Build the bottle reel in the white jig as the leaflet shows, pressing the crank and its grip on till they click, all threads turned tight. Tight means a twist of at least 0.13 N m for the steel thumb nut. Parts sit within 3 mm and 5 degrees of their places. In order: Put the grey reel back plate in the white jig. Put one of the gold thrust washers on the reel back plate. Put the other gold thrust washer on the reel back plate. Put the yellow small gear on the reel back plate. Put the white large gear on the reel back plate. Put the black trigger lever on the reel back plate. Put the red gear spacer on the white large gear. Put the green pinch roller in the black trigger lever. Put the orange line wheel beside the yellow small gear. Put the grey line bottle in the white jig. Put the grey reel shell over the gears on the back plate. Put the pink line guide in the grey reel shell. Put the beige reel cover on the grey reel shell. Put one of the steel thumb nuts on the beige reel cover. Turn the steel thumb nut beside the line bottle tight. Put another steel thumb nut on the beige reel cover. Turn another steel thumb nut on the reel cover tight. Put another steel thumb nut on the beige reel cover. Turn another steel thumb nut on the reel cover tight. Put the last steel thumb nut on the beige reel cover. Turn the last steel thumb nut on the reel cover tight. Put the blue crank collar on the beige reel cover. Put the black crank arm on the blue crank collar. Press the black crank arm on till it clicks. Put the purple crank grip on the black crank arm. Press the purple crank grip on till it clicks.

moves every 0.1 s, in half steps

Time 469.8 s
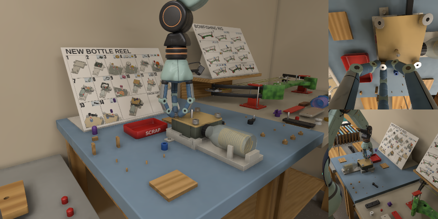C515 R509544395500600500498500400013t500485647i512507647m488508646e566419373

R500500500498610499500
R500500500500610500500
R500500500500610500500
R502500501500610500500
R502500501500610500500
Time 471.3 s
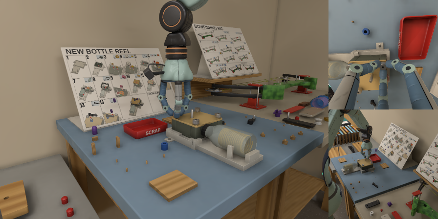C515 R510544395501600500500500600013t500485647i512508647m488507647e566419373

R500500500499610502500
R498500499499610502500
R498500499500610500500
R498498499500610500500
R500498500500608500500
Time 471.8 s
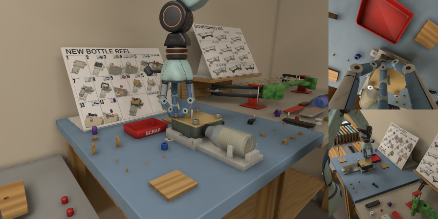C515 R509544395500600499587500550013t500485647i512508647m488507647e566419373

R500500500498610499500
R500500500498602499500
R500500500500564500500
hold
R500498500500504500500t500505498i496497498
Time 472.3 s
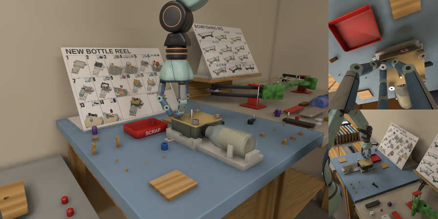C515 R509544395500600499598500483013t500485647i512507647m488507647e566419373

Ri497497498m503496498
hold
Rt500504499i498498499m502497499
Rt500501500i499499500m501499500
R500500500500492500500t500499500i501501500m499501500
R500500500500452500500t500497500i502502500m497501500
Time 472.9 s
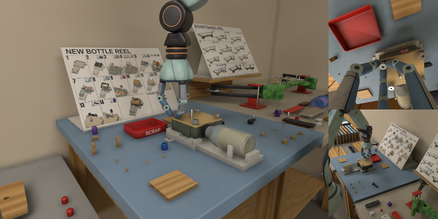C515 R509544395500600499599499490015t500483648i514508647m487508647e566419374

R500500500502412501500t500497499
R500500500502394501500m498501500
R500500500501390498500i501500500
R499500502501392498500t500501500
R498502499500390500500t500501500
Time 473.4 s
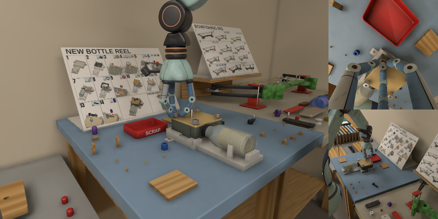C515 R509544395501600500562500578020t500481647i515509647m485508647e566419373

R500502500500390500500
R500500500500390500500
R500500500500392500500
R500500500500392500500
R500500500500390500500
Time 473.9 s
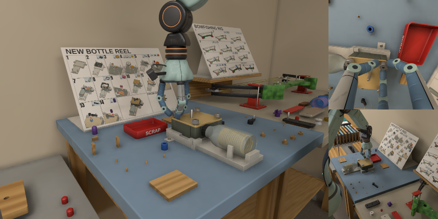C515 R509544395501600500463500593019t500482647i515509647m485508647e566419373

R500500500500390500500
R500500500500390500500
R500500500500390500500
R500500500501392498500
R500500500501392498500
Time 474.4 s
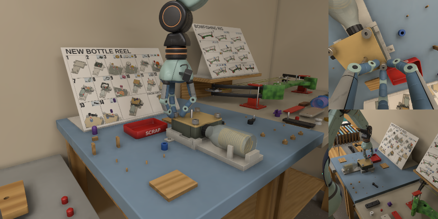C515 R509544395501600500401501515019t500482647i515509647m485508647e566419373

R500500500500390500500
R500500500500390500500
R500500500500390500500
R500500500500390500500
R500500500501390498500
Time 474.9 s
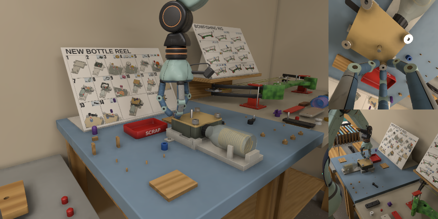C515 R509544395501600500437500422019t500482647i515509647m485508647e566419373

R500500500501388498500
R500500500500392500500
R500500500500390500500
R500500500500390500500
R500500500500398500500
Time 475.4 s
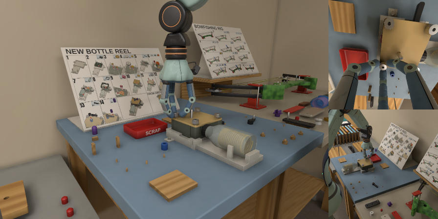C515 R509544395501600500536500407019t500482647i515509647m485508647e566419373

R500500500500438500500
R500500500500478500500i501500500
hold
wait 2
Rt500505500i495497500m505497500
R503500499500502500500
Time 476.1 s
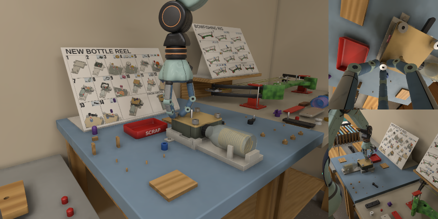C515 R509544395501600500552499415018t500483647i515509647m485508647e566419373

R501500498500508500500t500505500m506497500
R500500500500522500500t500502499i498499499m504498498
R500500500500560500500t500506497i494497496m508496495
R502502501500596500500m507496495
R500500500500612500500m506496496
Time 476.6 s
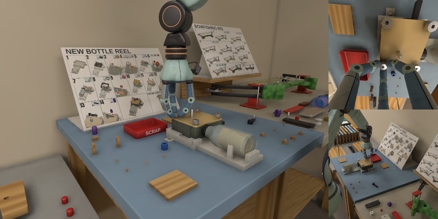C515 R509544395501600500511500401013t500485647i513507647m488507647e566419373

R500500500500618500500t500505498
R501500498500616500500
R501498498500618500500
R500498500500618500500
R500500500499618502500
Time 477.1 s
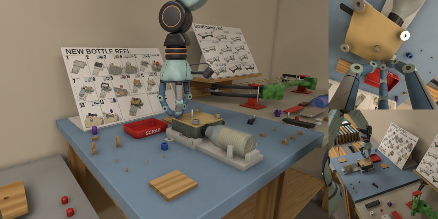C515 R509544395501600500416501446013t500485647i513507646m488507647e566419373

R500500500499618502500
R500498500500618500500
R501500498500616500500m506495497
R501500498500618500500
R500498500500618500500
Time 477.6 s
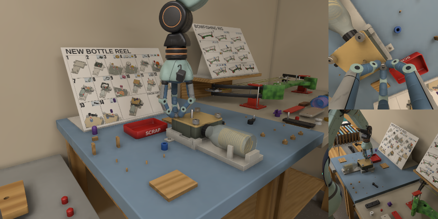C515 R509544395501600500415501552013t500486647i513507647m487508647e566419373

R500498500499618502500
R500500500499618502500
R500500500500616500500
R500498500500616500500
R500498500500618500500
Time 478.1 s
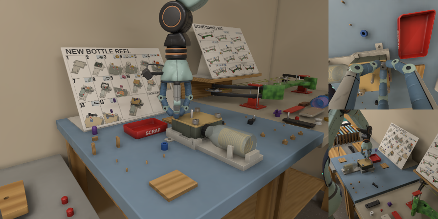C515 R509544395501600500509500600013t500485647i513507647m488507647e566419373

R500500500500618500500
R498500499500618500500
R500498500502618501500
R500498500502618501500
R500498500500618500500
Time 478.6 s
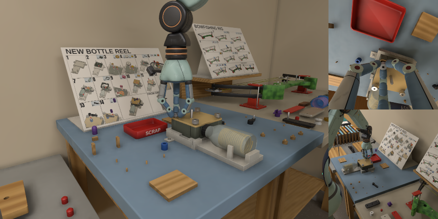C515 R509544395501600500594499535013t500485647i513507647m488507647e566419373

R500500500500608500500
R500500500500568500500
Rt500505497i493498497m505494497
Rt500504498i494499498m504495498
R501498498500500500500i495499498m503495498
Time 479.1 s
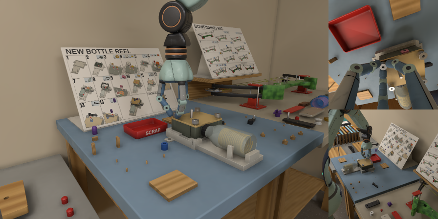C515 R509544395501600500599499483013t500485647i513508647m487507647e566419373

hold
Rm504496497
Rt500504498i496498498m504498498
Rt500501499i498499499m502500499
R500500500500496500500t500499500i501500500m500501500
R500500500500466500500t500497500i502502500m497502500
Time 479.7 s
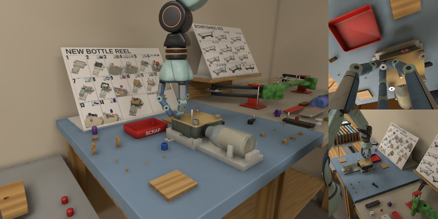C515 R509544395501600500599499484015t500484647i513508647m486506647e566419373

R500500500500430500500t500495500i504503500m496503500
R500500500500410500500t500495500i505503500m495504500
R500500500500408500500t500497500i503501500m497503500
R500500500500408500500
R500500500500406500500
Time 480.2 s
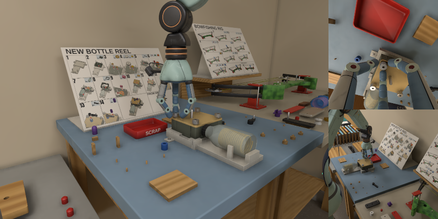C515 R509544395501600500581499559026t500479647i518511647m482510647e566419373

R500500500500404500500
R500500500500406500500m501501500
R501502503500406500500
R501500503500408500500m499502500
R500500500500436500500
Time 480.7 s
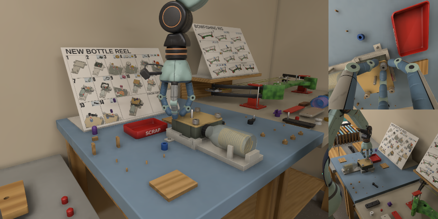C515 R509544395501600500505500600025t500479647i518511647m483510647e566419373

R500500500500474500500
R500500500
hold
Rt500504500i497498500m503498500
Rt500505500i495497500m504498500
R500502500t500505500m504498500
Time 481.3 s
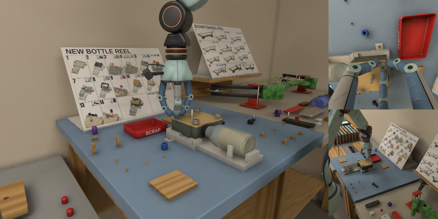C515 R509544395501600500494500600019t500483647i515509647m485509647e566419373

Rt500505500i495497500m504498500
Rt500505500i495497500m504497500
Rt500505500i499499500m500499500
Rt500506497i491495495m508495496
Rt500514492i481489487m518490488
Rt500521486i473484479m527485480
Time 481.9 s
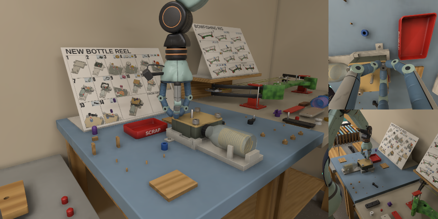C515 R509544395501600500494500600011t500487647i512507647m487508646e566419373

R500500500500514500500i474485480m525485481
R500500500500530500500t500519488i474486481m524485482
R500498500500538500500
R502498501499538502500t500517490i475490484m523485484
R502498501499538502500t500512493i480494489m517488489
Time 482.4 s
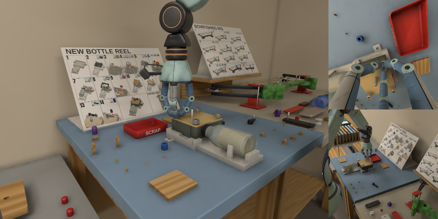C515 R509544395500600500523500597010t500488646i512504646m488508646e566419373

R500498500500540500500t500513493i479494488m518487488
R500500500500540500500t500515492i477493487m519486487
R500500500500538500500t500514493i479494488m518487488
R500498500500538500500t500513493i480495489m518488489
R501498498500538500500
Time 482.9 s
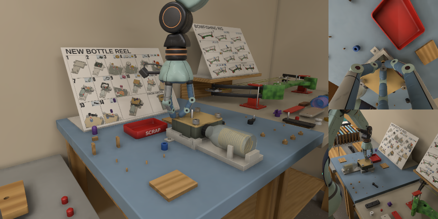C515 R509544395500600500554500584011t500487646i512505646m487507646e566419373

R503498499500538500500
R503500499500538500500t500514492i479493488m520488487
R501500498500526500500t500516491i477492486m522487485
Rt500518489i475491483m525486482
Rt500519489i474490482m526485481
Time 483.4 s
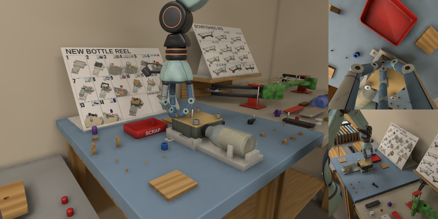C515 R509544395500600500574500567010t500488645i511506646m487507646e566419373

R501500498500500500500
Ri474491483m525485482
hold
R503500499498508499500
R503500499498520499500
R501500498500518500500
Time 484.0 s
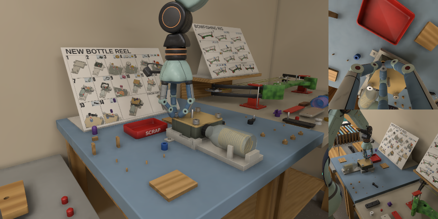C515 R509544395501600499581500559010t500488645i511506646m487507646e566419374

hold
hold
R501500498500510500500
R503500499500522500500i473492483
R503500499500516500500
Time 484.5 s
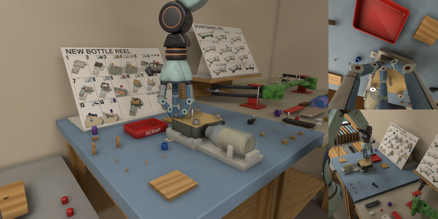C515 R509544395500600500587500549010t500488645i511506646m487507646e566419373

R501500498
hold
hold
R501500498500512500500
R501500498500522500500
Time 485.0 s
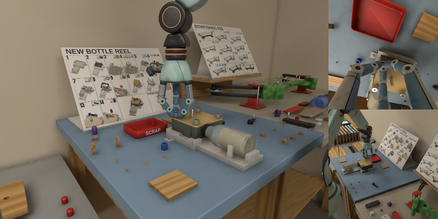C515 R509544395500600500590500543010t500488645i511507646m487507646e566419373

R501500498500514500500
hold
Rt500517490m526485481
hold
R501500498500502500500
R501500498500512500500
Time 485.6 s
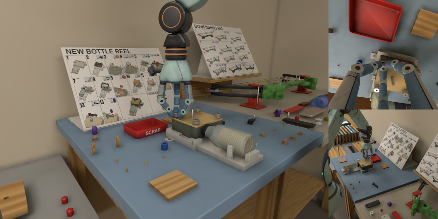C515 R509544395501600500593499537010t500488645i511507646m487507646e566419373

R501500498499520502500
R501500498499516502500
hold
hold
R501500498500510500500
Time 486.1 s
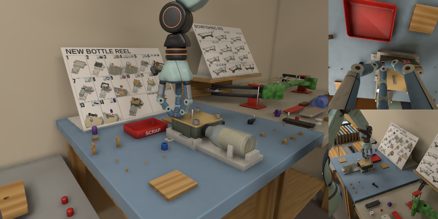C515 R509544396500600500596500527010t500488645i511507646m487507646e566419373

R501500498500520500500m527486480
R501500498500516500500
hold
hold
R501500498500512500500
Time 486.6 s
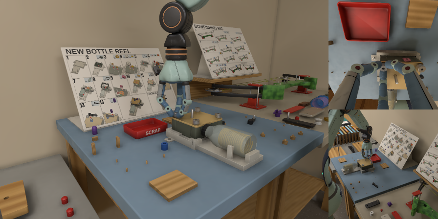C515 R509544396500600500599500516010t500488645i511507646m487508646e566419373

R501500498500522500500
R502500497500514500500
R502500497498504499500
hold
R501500498
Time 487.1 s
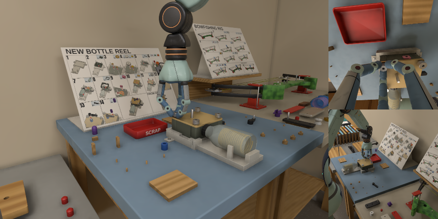C515 R509544396500600499600500507010t500488645i511506646m487508646e566419374

R501500498500502500500t499517490i474492484
R501500498500512500500
R501500498500520500500
R502500497500514500500
hold
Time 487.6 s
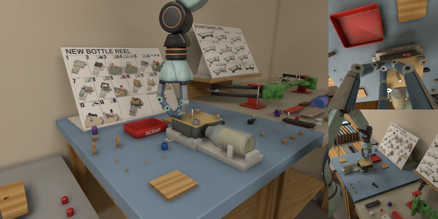C515 R509544396500600500600500496010t500488645i511506646m487508646e566419374

hold
Rt499513493i481492489m521489486
R501500498500490500500t500504498i493498497m508496496
R501500498500450500500t500499500i501501500m499500500
R500498496500408500500t500497500i502502500m498502500
R500498496500390500500i502502500m498502500
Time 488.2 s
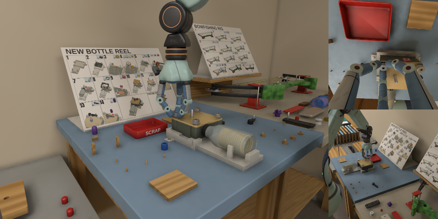C515 R509544395500600499595500530015t500485646i513508647m485508646e566419373

R501498498500384500500t500499499
R500498500500388500500m499500500
R500498500500388500500i500499499m501500500
R501500498500386500500
R500500500500388500500t500499500i501500499m500501500
